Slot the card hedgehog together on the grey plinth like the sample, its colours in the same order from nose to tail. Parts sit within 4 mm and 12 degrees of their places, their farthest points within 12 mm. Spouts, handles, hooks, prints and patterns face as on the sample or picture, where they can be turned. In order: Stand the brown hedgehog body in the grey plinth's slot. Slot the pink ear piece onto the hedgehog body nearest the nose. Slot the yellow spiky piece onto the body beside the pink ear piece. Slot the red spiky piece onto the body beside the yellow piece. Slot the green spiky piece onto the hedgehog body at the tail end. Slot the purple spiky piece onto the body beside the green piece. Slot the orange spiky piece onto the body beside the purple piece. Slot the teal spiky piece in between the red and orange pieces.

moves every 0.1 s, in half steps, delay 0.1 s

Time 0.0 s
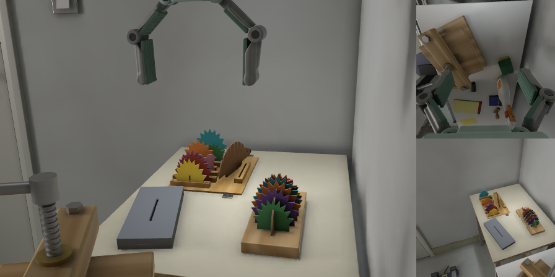C517 R497518359500600500597500475096e475470352

hold
B502500500
B509500500
B518500500
B528500500
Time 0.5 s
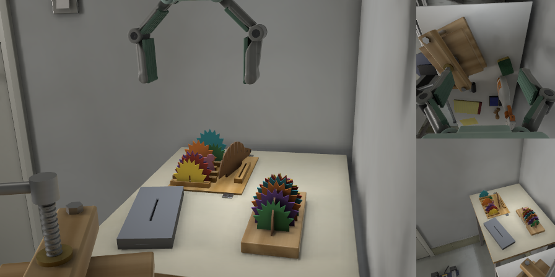C517 R498518361500600500597500475096e475470353

B536500500
B544500500
B551499500
B557499500
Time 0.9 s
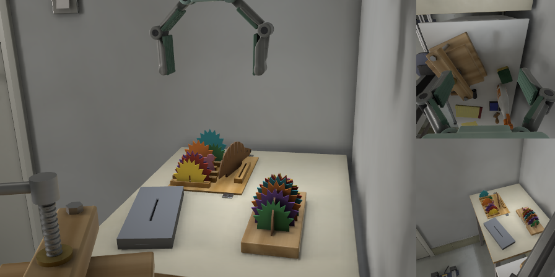C517 R502518377500600500597500475096e479470367

B562500501
B566500501
B569500500
B571500500
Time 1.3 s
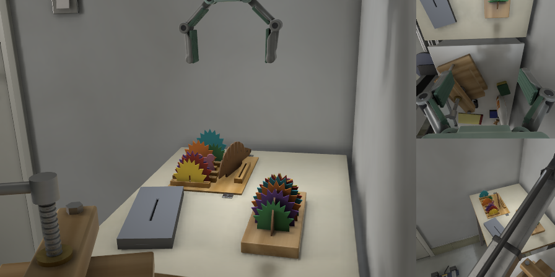C517 R509518404500600500597500475096e485470393

B572499500
B571499500
B568500500
B565500500
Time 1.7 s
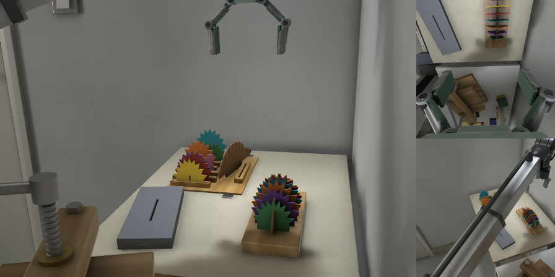C517 R517518433500600500597500475096e493470422

B561499500
B556499500
B549500501
B542500501
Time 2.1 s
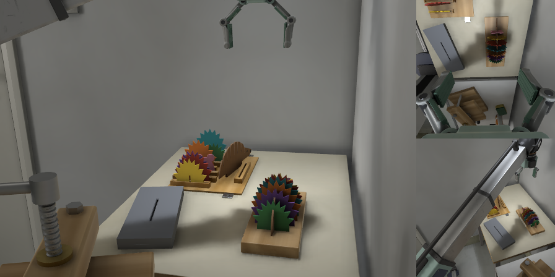C517 R523518458500600500597500475096e500470448

B534500500
B526500500
B517500500
B508500500
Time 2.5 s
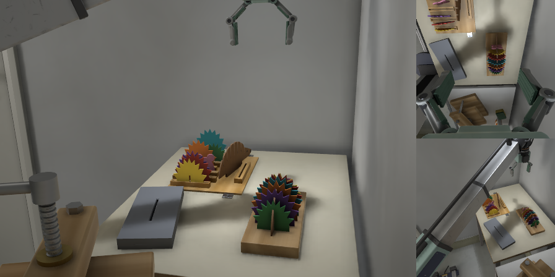C517 R526518471500600500597500475096e504470463

hold
hold
hold
hold
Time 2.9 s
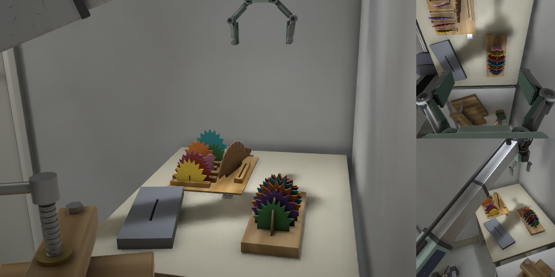C517 R526518472500600500597500475096e504470465

R499502504500500500460
R496508509500502500460
R490522529500504500460
R482538548500508500500
R474558574500512500460
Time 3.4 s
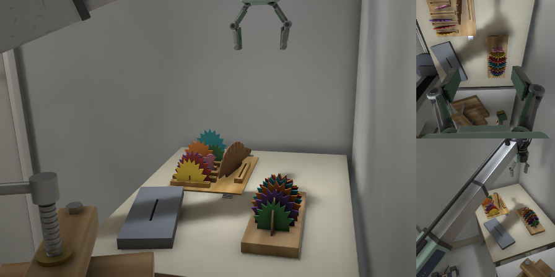C517 R526520474500600500597500474068e504470466

R466572593500516500463
R462582607500520500500
R459588615500520500500
R460590613500520500500
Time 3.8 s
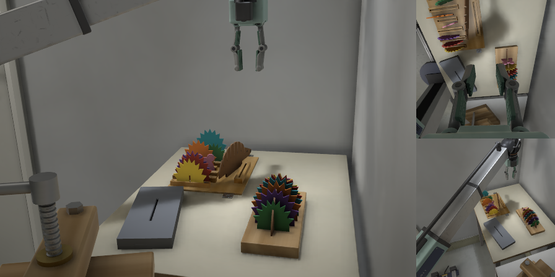C517 R520531489500600500594500466022e499480478

R464590608500518500500
R469590590500516500500
R476590568
R484590542500508500500
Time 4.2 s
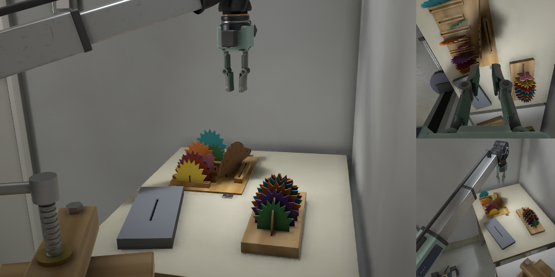C517 R515545505500600499590500457020e493492493

R492590523
R496590509
R499586502
R500578500
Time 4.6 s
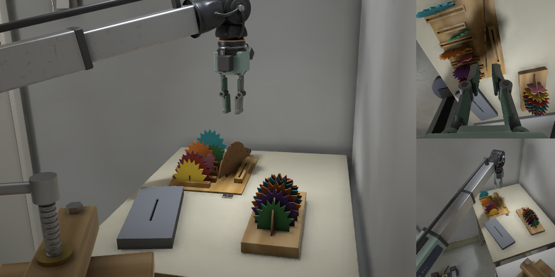C517 R513559509500600499589500454020e491505498

R500564500
R500546500
R500526500
R500512500
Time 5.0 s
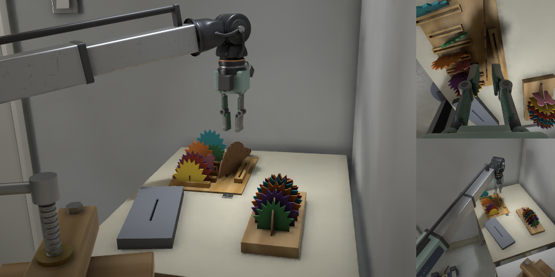C517 R513569509500600499589500454020e491515497

hold
hold
hold
R500504500
R501510498
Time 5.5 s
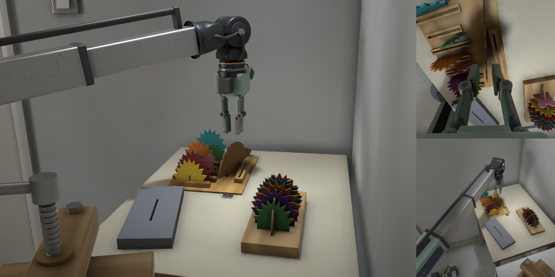C517 R513570509500600499589500454020e491516497

R501526498
R501540498
R500550500
R500552500
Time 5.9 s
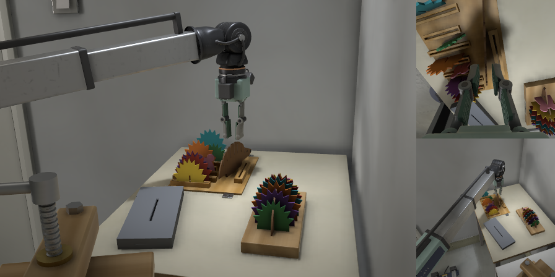C517 R513574508500600499589500454020e491519497

R500542500
R500530500
hold
hold
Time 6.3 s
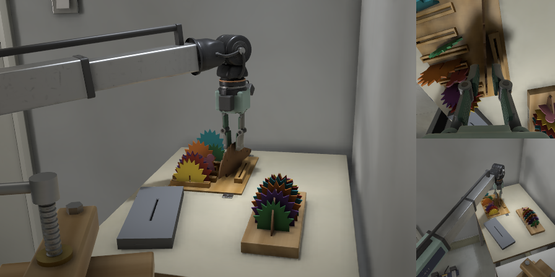C517 R513581509500600499589500454020e491525497

hold
R500500500501500498480
hold
hold
hold
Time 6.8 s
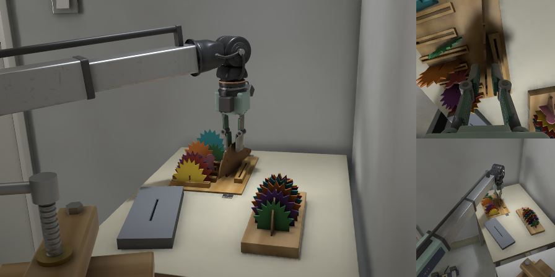C517 R513581508500600500589500454011e491526497

hold
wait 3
R500494500
R500484500
R498458499
